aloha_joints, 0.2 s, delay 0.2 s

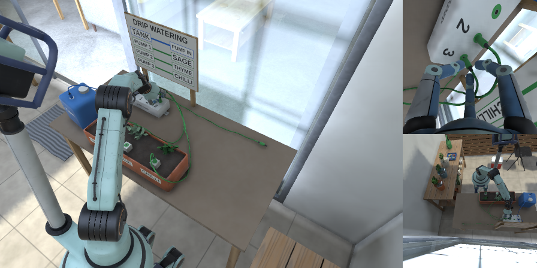R joints -33 39 77 -41 29 55, 617 339 884, 55 7 -83, 82 11 56, 23, tips 0 -20 146, 17 9 146, -17 10 147. Torso joints 192. Base. Camera -136 -432 1855, 53 35 -77, 55 -83 0
[-0.573, 0.678, 1.348, -0.707, 0.506, 0.957, 0.16, 0.000, -0.020, 0.146, 0.017, 0.009, 0.146, -0.017, 0.010, 0.147, 0.192, 0.000, 0.000, 0.000]

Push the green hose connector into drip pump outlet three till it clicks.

[-0.567, 0.673, 1.357, -0.707, 0.500, 0.954, 0.16, 0.000, -0.020, 0.146, 0.017, 0.010, 0.146, -0.017, 0.010, 0.147, 0.192, 0.000, 0.000, 0.000]
